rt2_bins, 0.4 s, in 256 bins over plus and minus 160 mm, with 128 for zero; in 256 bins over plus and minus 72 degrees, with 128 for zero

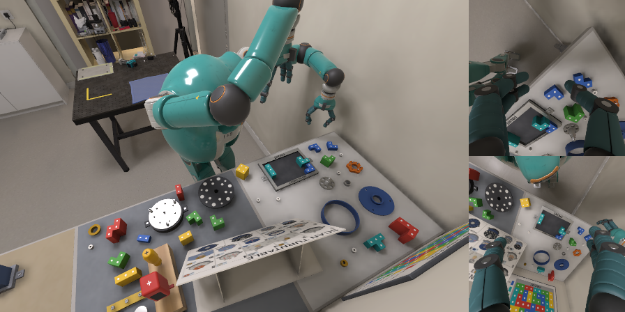R 303 30 401, 0 0 -100, 0 100 0, 126, tips 0 -75 146, 12 74 147, -12 74 147. L 413 321 104, 0 0 -100, 97 23 0, 56, tips 0 37 145, 12 -36 147, -12 -36 147. Base. Camera 575 -540 787, -40 50 -76, 80 61 -2

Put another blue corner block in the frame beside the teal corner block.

0 128 128 128 128 128 128 0 128 128 128 128 128 128 128 128 128 154 90 125 128 128 69 139 128 128 128 128 128 128 128 128 128 128 128 128
